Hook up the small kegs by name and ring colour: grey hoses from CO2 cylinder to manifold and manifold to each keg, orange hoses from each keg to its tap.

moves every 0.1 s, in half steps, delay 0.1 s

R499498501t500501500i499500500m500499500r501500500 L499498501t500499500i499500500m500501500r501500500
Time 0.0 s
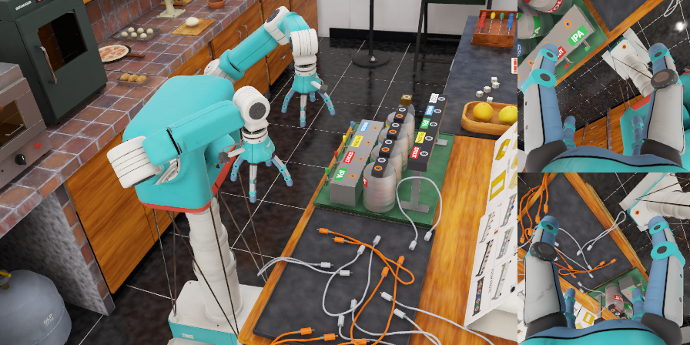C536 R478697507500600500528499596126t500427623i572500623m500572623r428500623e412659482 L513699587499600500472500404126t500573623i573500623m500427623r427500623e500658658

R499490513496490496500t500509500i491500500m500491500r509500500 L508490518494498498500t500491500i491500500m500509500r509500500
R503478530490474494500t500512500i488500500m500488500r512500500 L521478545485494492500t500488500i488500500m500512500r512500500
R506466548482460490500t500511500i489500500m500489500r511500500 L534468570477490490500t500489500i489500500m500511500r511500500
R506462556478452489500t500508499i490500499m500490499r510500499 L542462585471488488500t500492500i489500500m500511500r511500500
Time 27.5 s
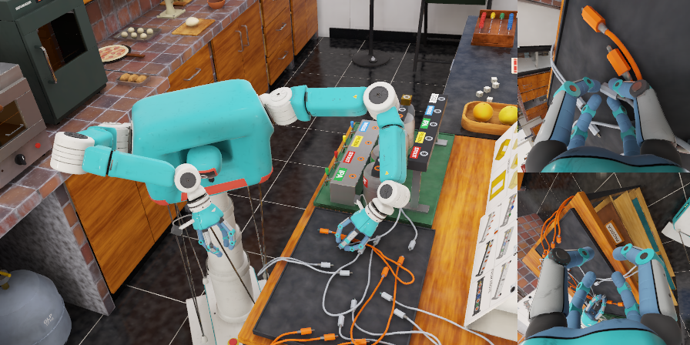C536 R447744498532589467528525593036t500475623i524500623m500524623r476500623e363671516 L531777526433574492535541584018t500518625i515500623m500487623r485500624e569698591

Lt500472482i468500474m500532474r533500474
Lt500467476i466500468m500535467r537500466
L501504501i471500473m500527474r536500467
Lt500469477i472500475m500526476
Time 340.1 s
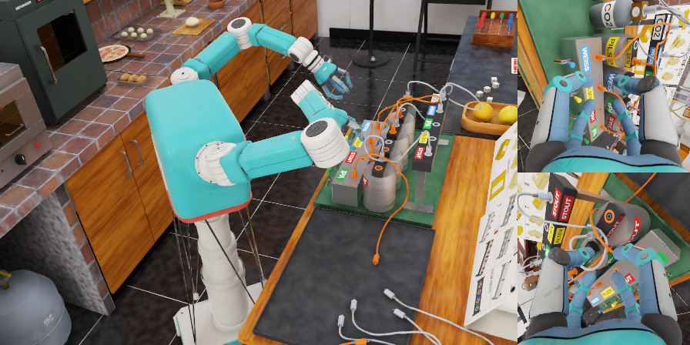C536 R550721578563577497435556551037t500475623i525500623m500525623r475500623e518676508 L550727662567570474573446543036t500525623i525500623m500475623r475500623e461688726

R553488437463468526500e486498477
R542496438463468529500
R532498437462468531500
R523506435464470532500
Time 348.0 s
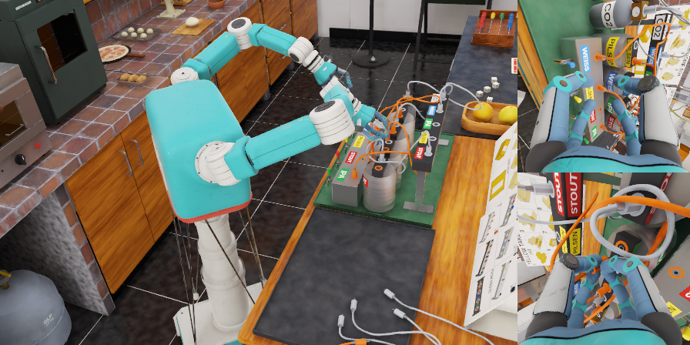C536 R573731595569571484465552578005t500487622i503500617m500506618r484500623e526677534 L550727662567570474573446543036t500525623i525500623m500475623r475500623e461688726

R492514482501500520500
R492514485501500514500
R495512493
R496510499
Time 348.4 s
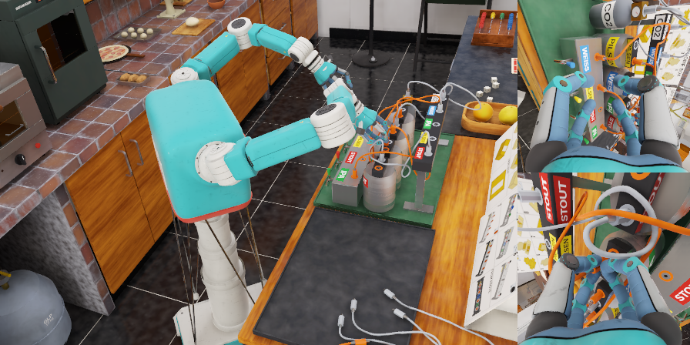C536 R572734592562577484460548578005t500487622i503500617m500506618r484500623e526678531 L550727662567570474573446543036t500525623i525500623m500475623r475500623e461688726

R497508500500500500500
R499508499e500498503
R499508499
R499512499t500528478i473500474m500470472r539500465
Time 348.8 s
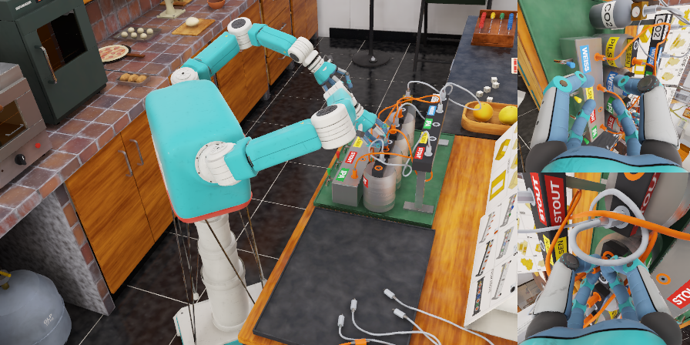C536 R571736592562577484460548578005t500487622i503500617m500506618r484500623e527678532 L550727662567570474573446543036t500525623i525500623m500475623r475500623e461688726

R500514497t500530474i470500468m500467466r541500459
R498512496t500533470i468500463m500465461r543500453
hold
Rt500532471
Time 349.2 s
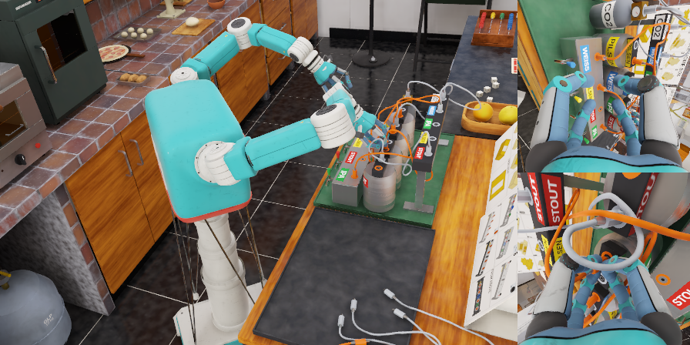C536 R571737592563576484461548578004t500488622i503500617m500506618r485500622e527678532 L550727662567570474573446543036t500525623i525500623m500475623r475500623e461688726

hold
hold
R501516496
R501522496
R501526496
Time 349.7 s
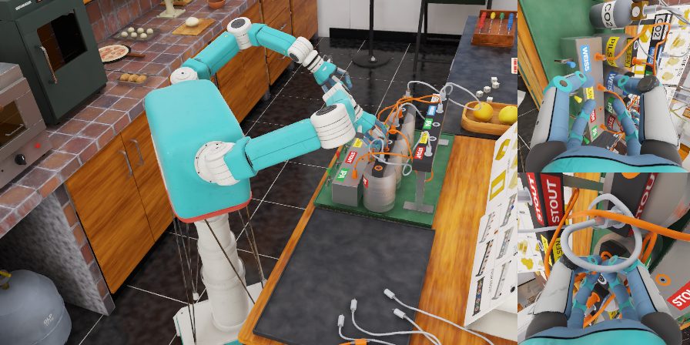C536 R571737592563576484461548578004t500488621i503500617m500506618r484500623e527679532 L550727662567570474573446543036t500525623i525500623m500475623r475500623e461688726

R501530496
R502534494t500530474m500465462
R504534496
R501532496
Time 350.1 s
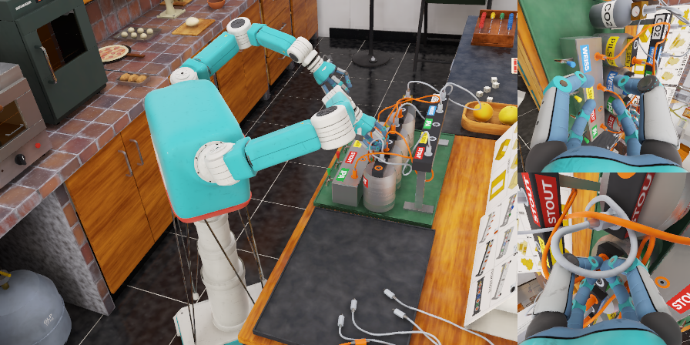C536 R571739592564575484462549578002t500490620i503500617m500506618r483500623e527680532 L549726662567570474573446543036t500525623i525500623m500475623r475500623e461688726

R503530497
R503518497
R501506499
R501498499
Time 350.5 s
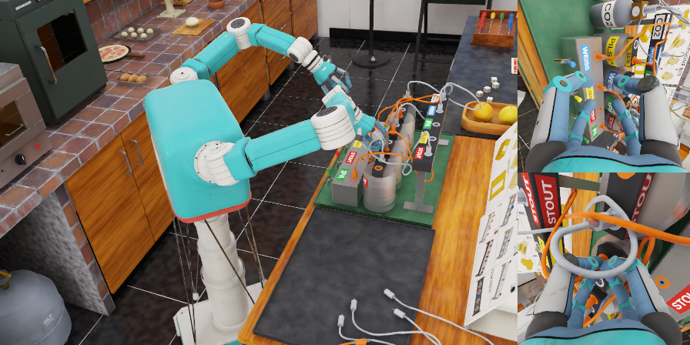C536 R571739592563576484461549578002t500490620i503500617m500506618r483500623e527680532 L549727662567570474573446543036t500525623i525500623m500475623r475500623e461688726

R500492500
R500492500
Rt500528476i470500467m500466465r543500456
Rr544500456
